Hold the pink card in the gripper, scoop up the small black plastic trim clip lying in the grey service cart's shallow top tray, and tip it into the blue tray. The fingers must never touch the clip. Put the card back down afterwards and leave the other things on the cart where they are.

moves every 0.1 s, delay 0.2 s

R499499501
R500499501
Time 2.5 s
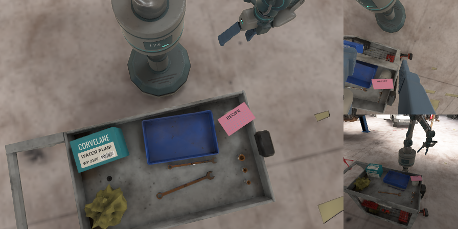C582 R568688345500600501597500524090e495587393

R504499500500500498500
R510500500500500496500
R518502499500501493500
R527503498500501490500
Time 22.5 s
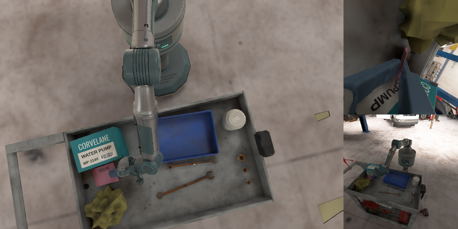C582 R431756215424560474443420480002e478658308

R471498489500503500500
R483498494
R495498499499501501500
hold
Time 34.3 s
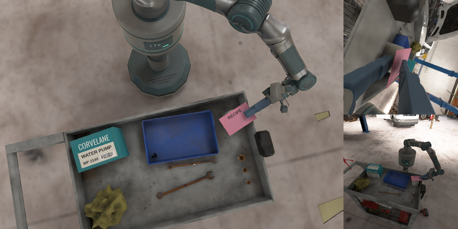C582 R580737280423537449469407480022e561661355

R510497508
R516496512
R520489515
R522480517
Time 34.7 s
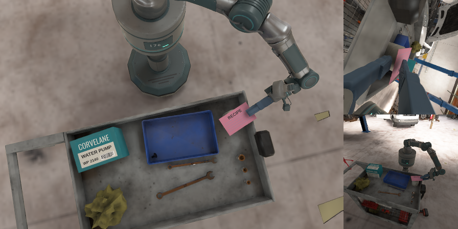C582 R585737283423537449468407480022e563664357

R520469516500500500540
R516461513500500500540
R511461509500500500540
R506471506500500500540
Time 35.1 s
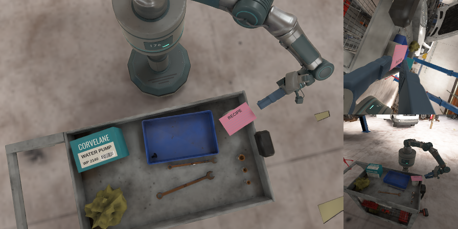C582 R595723290423538449468407480036e565663362

R502483504500500500540
R499492502500500500528
R498498501
hold
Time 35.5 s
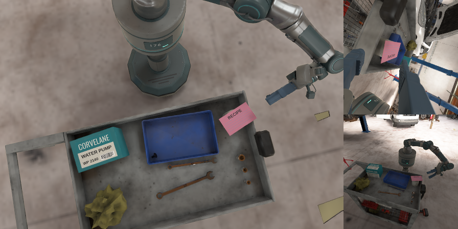C582 R596717291423538449468407479090e565660363

R498499501
hold
hold
hold
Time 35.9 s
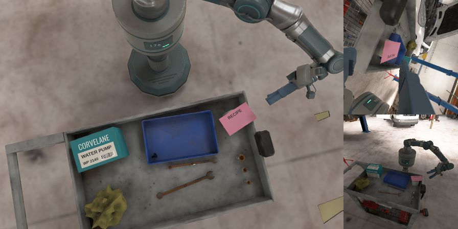C582 R596717291423538449469407479090e565660363

hold
hold
hold
hold
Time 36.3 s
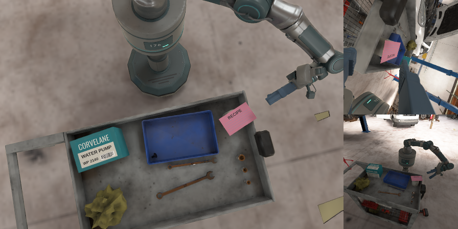C582 R596717291423538449469407479090e565660363

hold
hold
hold
hold
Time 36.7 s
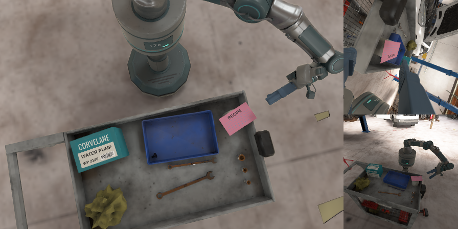C582 R596717291423538449469407479090e565660363

done
